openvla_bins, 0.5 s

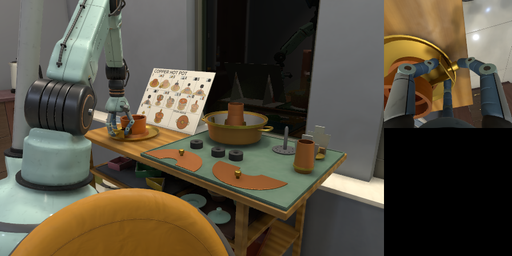R -306 16 1203, -3 97 25, -100 -1 -7, 45, tips 0 -30 146, 26 15 146, -29 15 146. Base. Camera 389, -1 -96 -28

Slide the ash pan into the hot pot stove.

135 125 141 128 128 128 54 128 128 128 128 128 128 128 128 128 128 128 128
